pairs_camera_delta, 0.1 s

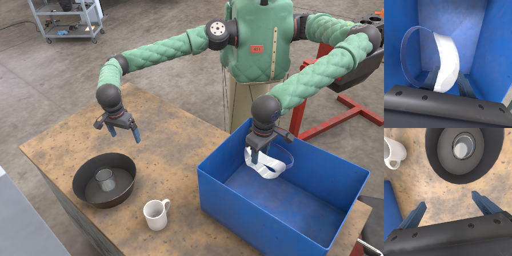R -268 35 1178, 14 72 68, -90 -19 38, 110. L 233 98 1005, 7 74 67, -75 48 -45, 43. Camera 1035, -7 -74 -67

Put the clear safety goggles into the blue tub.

R: position x=+0 y=+0 z=+0 rotation rx=+0.0 ry=+0.1 rz=+0.0 | L: position x=+4 y=+35 z=+32 rotation rx=-0.1 ry=+0.0 rz=+0.0 grip=-10
